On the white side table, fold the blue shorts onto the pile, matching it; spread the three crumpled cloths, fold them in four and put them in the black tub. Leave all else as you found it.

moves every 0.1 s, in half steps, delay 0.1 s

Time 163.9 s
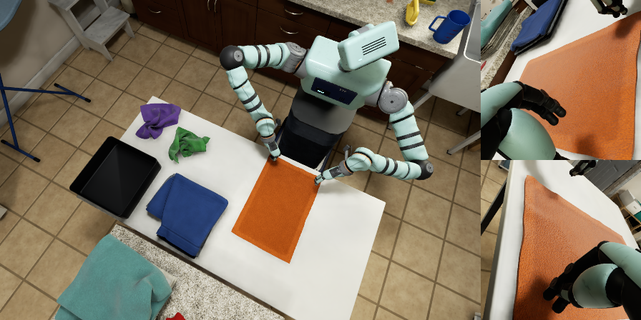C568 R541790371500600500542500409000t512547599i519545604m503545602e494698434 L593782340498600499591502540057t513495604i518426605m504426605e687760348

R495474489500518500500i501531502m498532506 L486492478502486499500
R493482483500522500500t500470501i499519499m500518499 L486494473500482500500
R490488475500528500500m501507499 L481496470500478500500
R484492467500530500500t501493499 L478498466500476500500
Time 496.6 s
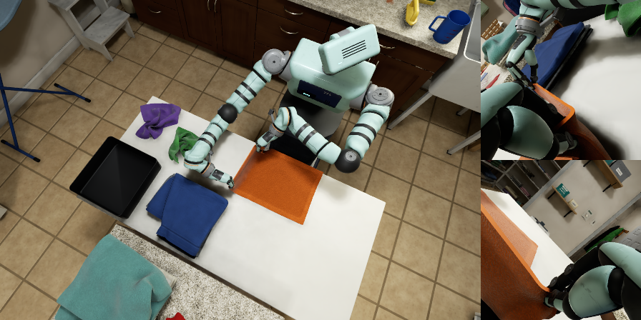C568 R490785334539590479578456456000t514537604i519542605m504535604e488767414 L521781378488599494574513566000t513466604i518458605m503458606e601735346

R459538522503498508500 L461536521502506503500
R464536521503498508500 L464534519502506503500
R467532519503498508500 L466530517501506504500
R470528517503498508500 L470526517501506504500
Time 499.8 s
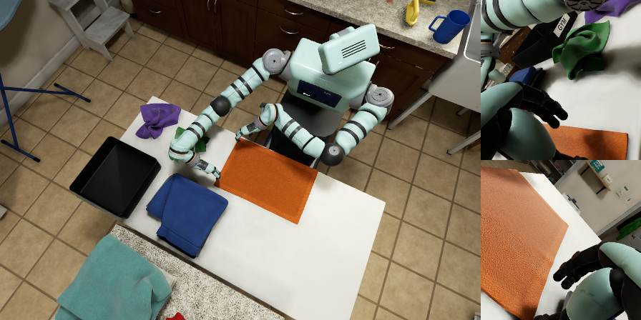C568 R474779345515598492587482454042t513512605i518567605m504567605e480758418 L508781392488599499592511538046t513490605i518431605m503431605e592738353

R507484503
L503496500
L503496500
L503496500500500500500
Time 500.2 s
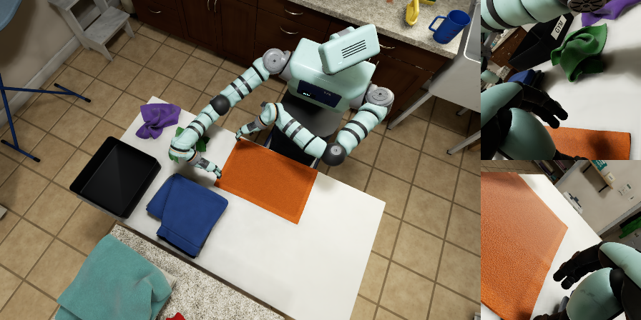C568 R474778345516598492587482454042t513512605i518567605m504567605e479758418 L508780392489599499592511537046t513490605i518431605m503431605e592737353

hold
R506496501
R506496501
hold
R504496502
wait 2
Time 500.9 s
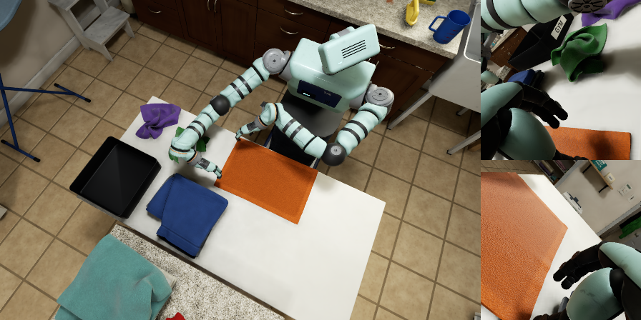C568 R474778345516598492587482454042t513512605i518567605m504567605e479758418 L508780392489599499592511537046t513490605i518431605m503431605e592737353

R524496495500500503500t500494500i500506500m500506501 L514498492499508498500t500506500i500494500m500495500
R542496487t500492500i500508500m500508501 L527498486500518497500m500494500
R549498482498500504500m500507500 L532498482500522497500
R547498483498498504500 L532498482498520497500
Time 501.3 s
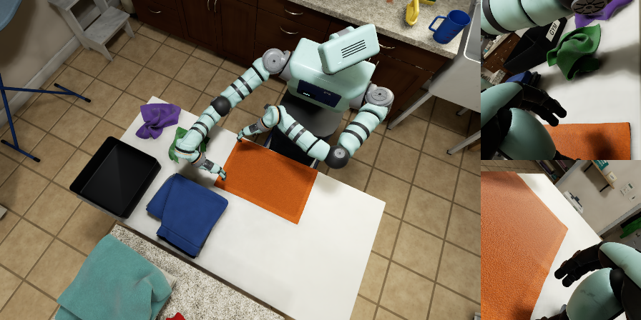C568 R481778342513599491587484454055t512506605i518573605m504574606e481760418 L512780389490600500596509527056t513495605i518426605m503426605e598738349

R548500485498498504500 L531498485498520497500e534498475
R545500484498500504500 L531500485499520496500
R545502484498500504500 L533502484499520496500
R547502483500498503500 L535502484500520497500
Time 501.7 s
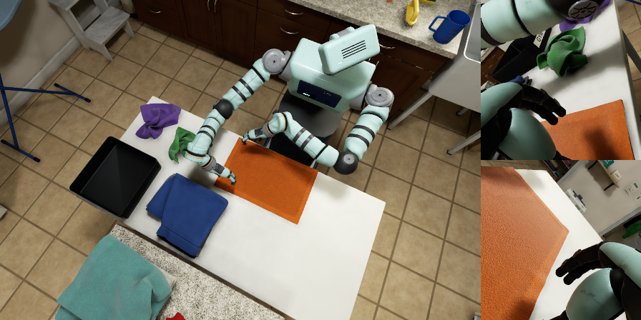C568 R491779339510599490588486455057t513504605i518574605m504575605e484764416 L519781385493600500599507512058t513496605i518426605m503425605e605738344

R547504483500498503500 L537502483500520497500
R547504483498498504500 L537500483498520497500
R545504484498500504500 L537502483498520497500
R547504483498500504500 L535502484499520496500
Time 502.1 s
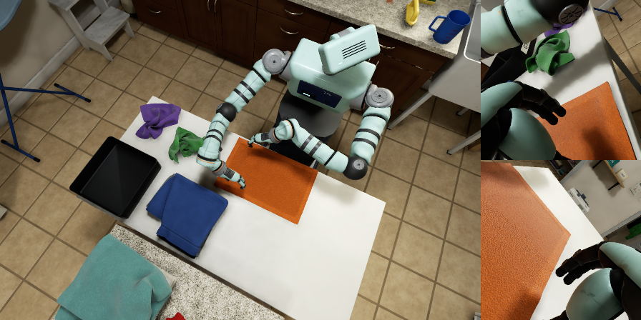C568 R501781334507599489589489456057t513504605i518574605m504575605e488766413 L527782381495600500600505495058t513496605i518426605m503425605e614739339

R549506482499500506500e529512479 L540504483500522497500
R550508481499500506500 L544506483500524497500
R556512479499500506500 L549510479499524498500
R558516478500500507500 L554514479499524498500
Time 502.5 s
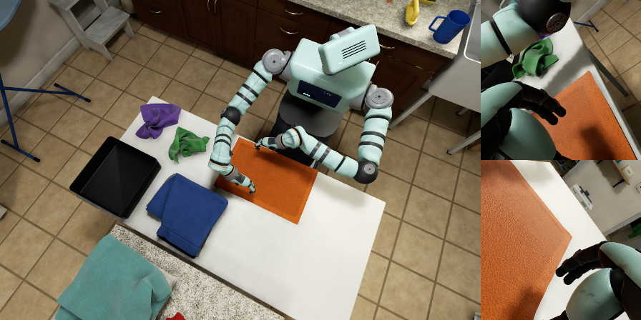C568 R511784330504599489590492456057t513504605i518574605m504575605e493768409 L536784377497600500598503479058t513496605i518426605m503425605e624741336

R556518479500500507500 L553518481500524497500
R549520482500500507500 L547518486500526497500
R536522489499500506500 L532520489499524498500
R523522494499500506500 L520520493499520498500
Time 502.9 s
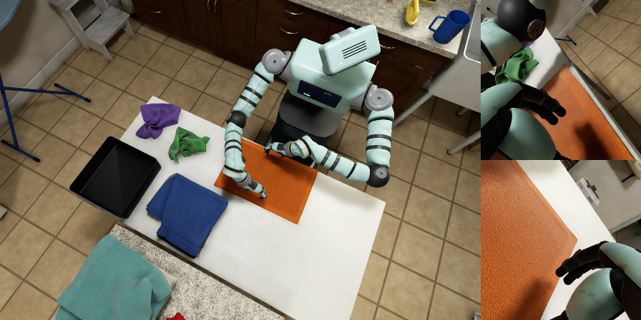C568 R521789325498599490590497456057t513504605i518574605m504575605e499770406 L545789373498600501592502461058t513496605i518426605m503425605e634744334

R510524497 L509522499499512498500
R504524502 L503524500
R501524504 L501524502
R500524503 L501526502500500500500
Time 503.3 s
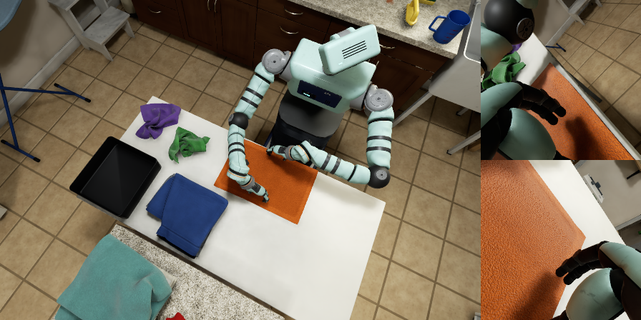C568 R523795325497599490590498456057t513504605i518574605m504575605e501773407 L547794373498600500590502457058t513496605i518426605m503425605e636748335

R501526502 L502528503
R501526502 L501528502
R500516503 L500516503
hold
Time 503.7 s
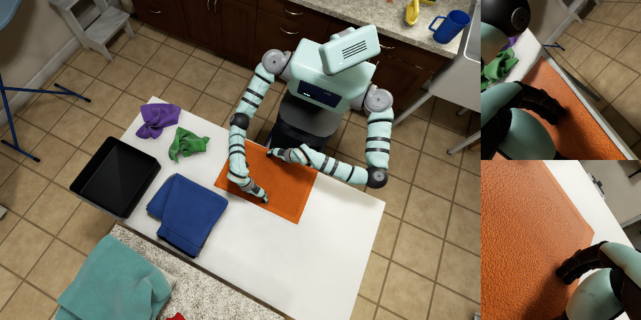C568 R523800325497599489590498456057t512504605i518575605m504575605e502775407 L547800373498600501590502457058t513496605i518426605m503425605e636751336

hold
L500500500
Rt501501500i500497500m500497500 Lt500497500i500504500m500503500
Rt501504500i500495500m500495500 Lt500495500i500506500m500505500
hold
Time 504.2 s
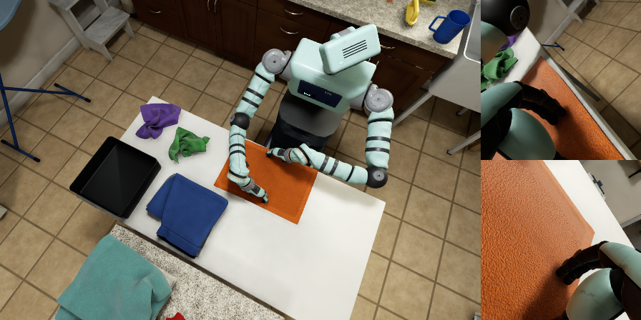C568 R523800325497599489590498456056t512505605i517574605m504573605e502775407 L547800373498600501590502457056t512496604i518428605m503427605e636752336

Ri500495500m500495500 Lt500495500i500506500m500505500
Rt501504500i500495500m500495500 Lt500495500i500505500m500505500
Ri500495500m500495500 Lt500495500i500505500m500505500
Rt501500500i500495500m500495500 Lt501495500i500505500m500505500
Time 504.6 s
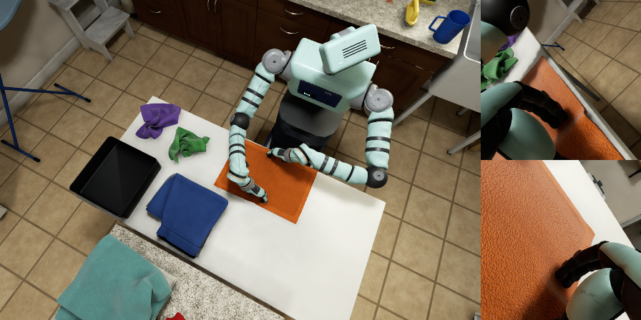C568 R522800325497599489590498456051t512505604i517570605m504568605e502775407 L547800373498600501590502457047t512493604i518434605m503433605e636752336

Ri500495500m500495500 Lt501495500i500505500m500505500
Ri500495500m500495500 Lt501495500m500505500
Ri500495500m500495500 Lt500494500i500505500m500505500
Ri500495500m500495500 Li500504500m500505500
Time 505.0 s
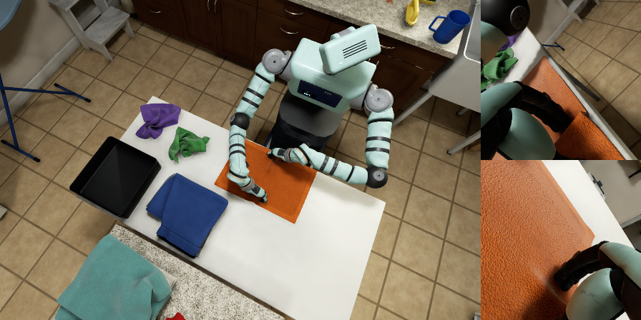C568 R523800325497599489590498456047t512505604i517566605m504563605e502775407 L547800373498600501590502457039t512490604i518439605m503438605e636752336

Ri501495500m500495500 Lt500494500i500504500m500505500
Rm500495500 Li500504500m500505500
Ri500495500m500495500 Lt501495500i500504500m500505500
Rm500495500 Lt501495500i500504500m500505500
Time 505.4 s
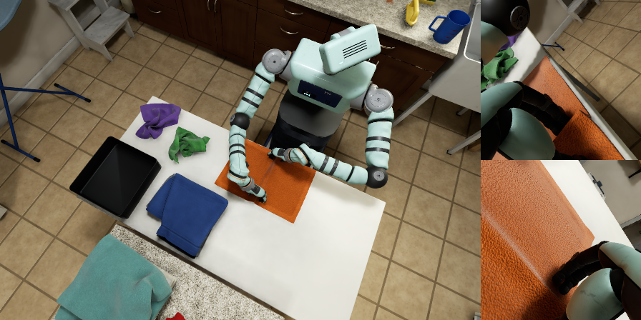C568 R523800325497599489590498456043t512505604i518562605m504558606e502775407 L547800373498600501590502457031t512487604i518443605m503443605e636752336

Ri500496500m500494500 Lt501494500i500504500m500505500
Ri500496500m500494500 Li500505500m500505500
Ri500496500m500494499 Lt500494500i500505500m500505500
Ri500496500m500494499 Lt500494500i500505500m500505500
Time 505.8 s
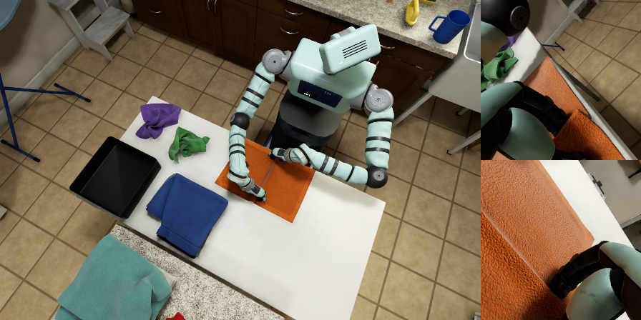C568 R523800325497599489590498456037t512505604i517557605m504552606e502775407 L547800373498600501590502457021t513482605i518449605m503449605e636752336

Ri500496500m500494499 Lt500494500i500505500m500505500
Ri500496500 Lt500494500i500505500m500505500
Ri501496500m500495500 Lt500493500i500505500m500505500
Ri501496500m500495500 Lt500493500i500506500m500506500
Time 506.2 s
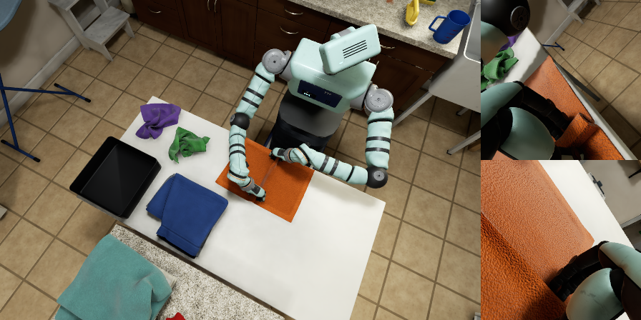C568 R523800325497599489590498456033t512505604i517554605m504547605e502775407 L547800373498600501590502457012t512478605i518454606m503454606e636752336

Ri500496500 Lt500493500i500506500m500506500
Ri500496500m500495500 Lt501492499i500507498m500506499
Ri500496500m500495500 Lt501489498i499507498m501504498
Ri500496500m500495500 Lt503474490i498516493m501509495
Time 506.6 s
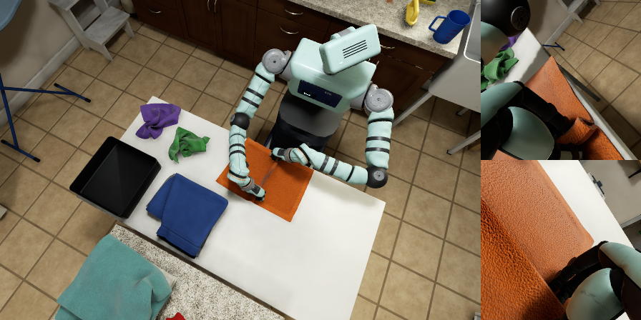C568 R523800325497599489590498456029t512505604i518550605m504542606e502775407 L547800373498600501590502457006t512476606i518458605m503457606e636751336

Ri500496500m500495500 Lt505462481i497523487m501513492
Ri500496500 Lt506458477i497526484m501515491
Ri500496500
Ri500496500
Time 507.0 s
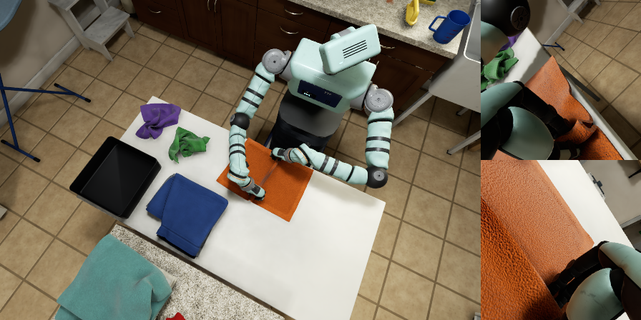C568 R523800325497599489590498456024t512505604i518545605m504538606e502775407 L547800373498600501590502457001t511473605i517460605m504458605e636752336

Ri500496500 Lt507460477
Ri500496499 Lm501515491
Ri500495499
Rt501515499i500495498m500498498
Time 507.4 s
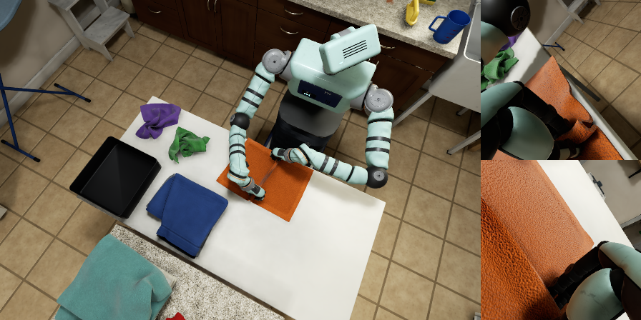C568 R523800325497599489590498456021t512505604i518540605m504537605e502775407 L547800373498600501590502457001t511473605i518460605m503458606e636752336

Rt502531495i499487494m500493496
Rt504544487i497480488m501489493 Li496525484
Rt504541484i497479486m501490493
Ri497480487
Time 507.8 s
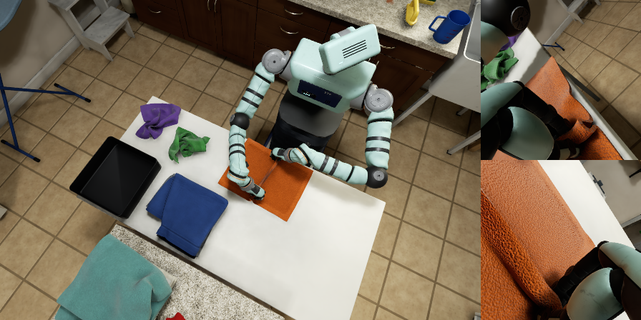C568 R522800325497599489590499456002t513520603i517535603m504535604e502775407 L547800373498600501590502457001t511473605i518461605m503459605e636752336

Rt504536484i497480486
Rt504536484 Lm502515491
Rt504538483
hold
Lt507459477
hold
Lm502515491
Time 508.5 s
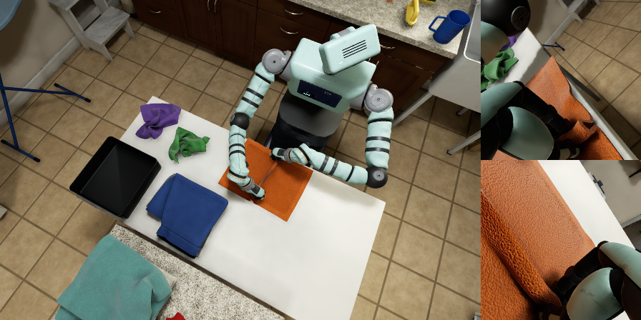C568 R522800325497599489590498456002t513521604i517535603m504535604e502775407 L546800373498600500590502457001t511473605i518461605m503459606e636752336

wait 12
R503484500500500497500 L501482502499500498500
R504464499499500496500 L500462500499500496500
R505450496496500495500t504537482 L500450500499500496500
R508442497496500495500 L498442501498500497500
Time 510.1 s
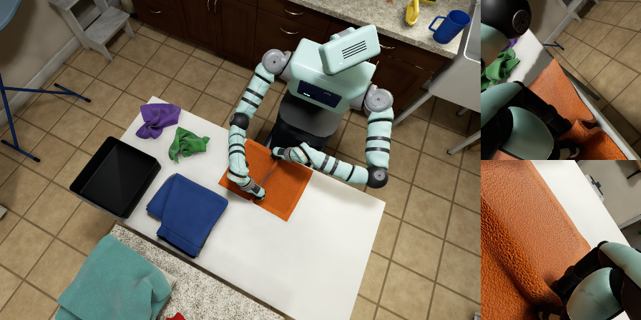C568 R523794324499599489590496456001t513522604i517536603m504536604e501773406 L546794372500600500590500457000t511473605i518461604m503459606e634746335

R510436497498500494500 L498436501498500497500
R512436496498500494500 L500434500498500494500
R514434492496500495500 L499432498498500494500
R517432490495500494500 L499432496498500494500
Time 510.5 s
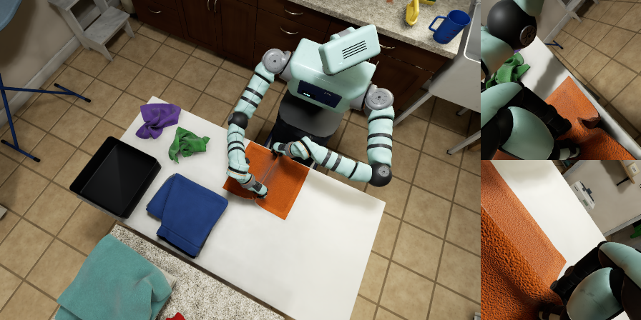C568 R525782323502599487590492456001t513522604i517536603m504536604e500766403 L546782372504600498590496457000t511473605i518461604m503459606e632735334

R521428488497500492500e513464473 L505430494496500495500
R522426486497500492500e516460471 L513426491496500495500
R527424483497500492500e519454472 L524424485
R530426481495500494500 L532426479499502496500
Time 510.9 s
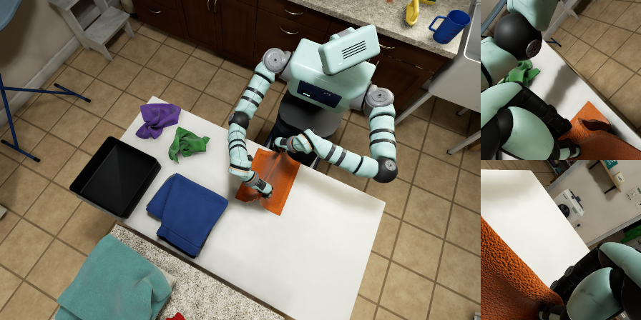C568 R530767319508599485589486456001t513522604i517536603m504536604e502757398 L548766370507600496590492457000t511473605i518461604m503459606e634723334

R535432480495500494500 L540432476498502494500
R538438477495500494500 L541440475
R540446476495500494500 L541448475498500497500
R541456478496500495500 L544458476498500497500
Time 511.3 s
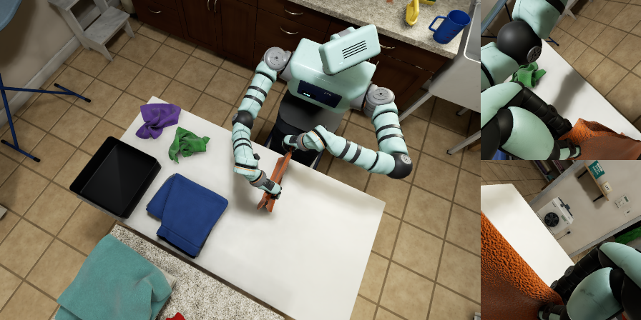C568 R537753314513598482588480457001t513522603i517536603m504536604e508748392 L556752364510599495589489456000t511473605i518461604m503459606e643715335

R545464477498500497500 L547466476499500496500
R548470475498500497500i496478485 L548470475
R547474476498500497500 L548474475
R548478478 L547480476499500498500
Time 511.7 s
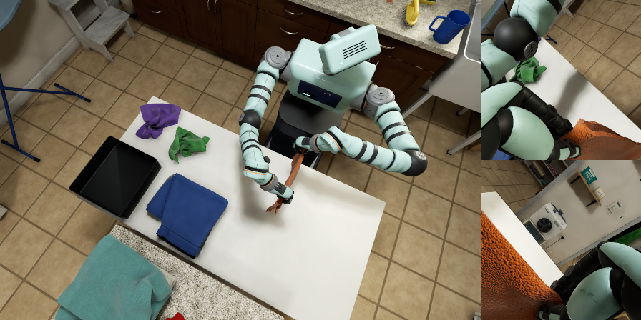C568 R549745307516597481588477458001t513522603i517536603m504536604e516739388 L568745357512599494589487456000t511473605i518461604m503459606e653713337

R545484480 L544486478
R537490483499502498500 L538488480498500497500
R521492492 L520492490
hold
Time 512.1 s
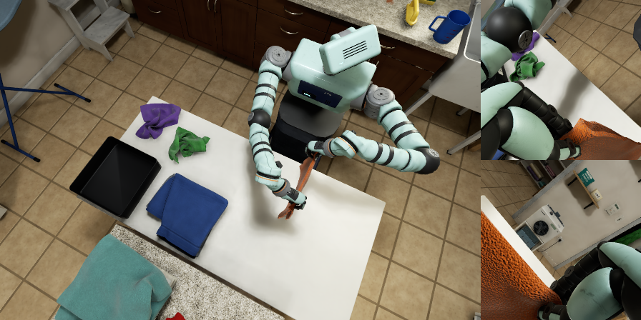C568 R557743303517597481587476457001t513522603i517536603m504536604e523733386 L576743353513599494589486456000t511473605i518461604m503459606e661712338

R497498507497500500500 L498498504
R497498507
hold
hold
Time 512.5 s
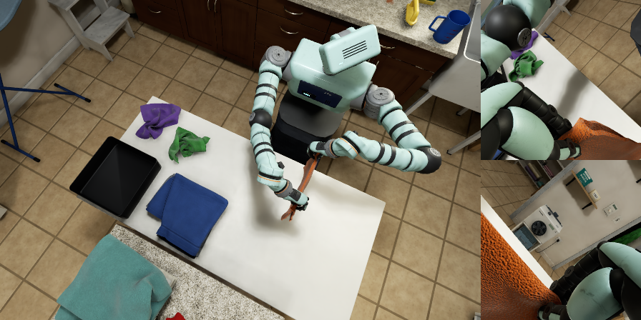C568 R557743303517596480587476458001t513522603i517536603m504536604e523734386 L576743353513599493589485456000t511473605i518461604m503459606e661712338

L500496503
hold
hold
hold
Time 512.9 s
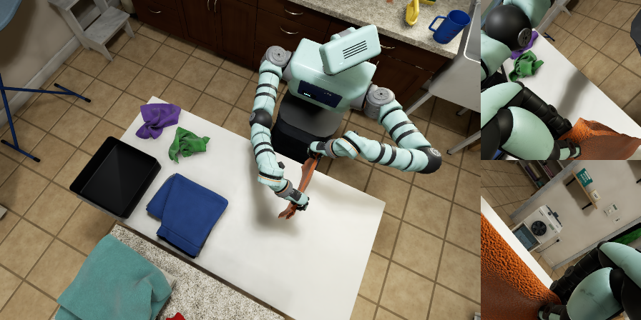C568 R557743303517596480587476458001t513522603i517536603m504536604e523734386 L576743353513599493589485456000t511473605i518461604m503459606e661712338

R496496505
R495496506 L498498501
R496498508
R497498507
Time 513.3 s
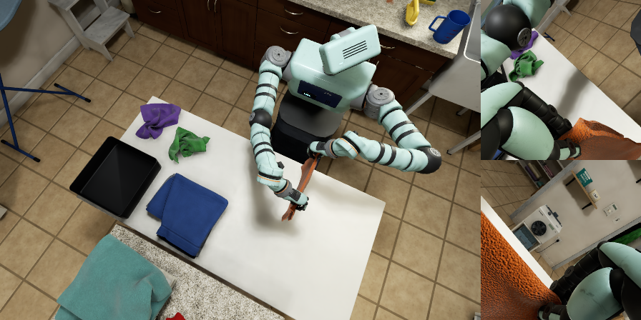C568 R556743303517596480587476458001t513522603i517536603m504536604e522734386 L576743353513599493589485456000t511473605i518461604m503459606e660712338

hold
hold
hold
R488516511500500497500 L487516509
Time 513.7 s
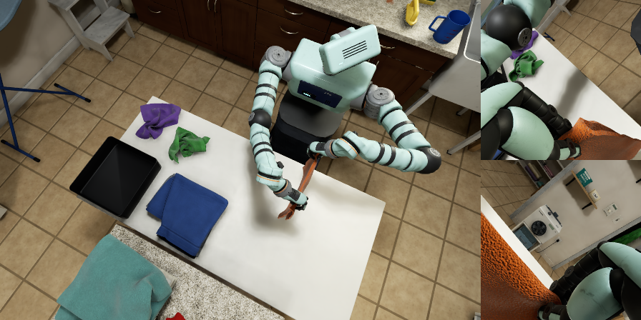C568 R556743303517596480587476458001t513522603i517536603m504536604e522734386 L576743353513599493589485456000t511473605i518461604m503459606e660712338

R474534519498500494500 L473534514498500497500
R459536522497500492500 L461536521498500494500
R450528526497500492500 L450528526
R440522533496500491500 L441522531498498497500
